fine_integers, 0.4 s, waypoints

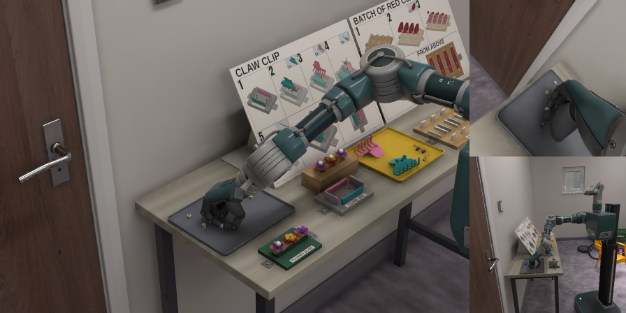R 620 73 2, 1 1 -100, 99 10 1, 0, tips 18 34 106, 19 55 108, 7 43 69, -10 41 61, -22 40 55. Camera -207 1178 1056, 49 -69 -53, -82 -57 -2
61958,7252,243,21055,23299,249,4,1767,3438,10626,1911,5540,10764,666,4343,6868,-974,4088,6105,-2163,4031,5504

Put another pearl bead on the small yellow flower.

61613,7149,2993,21162,23217,253,37,1819,3612,10478,1946,5307,10653,662,4336,6916,-985,4039,6145,-2140,4033,5500
